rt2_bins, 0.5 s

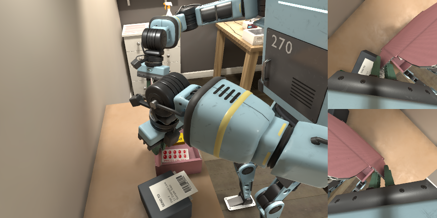R 516 -152 171, 17 20 -97, 76 -65 0, 12. L 544 111 170, 13 -23 -96, -88 -47 0, 12. Base. Camera 584 481 579, -14 -79 -60, -97 22 -6

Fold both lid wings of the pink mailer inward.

0 122 136 128 129 128 57 230 120 123 128 128 129 197 229 128 128 128
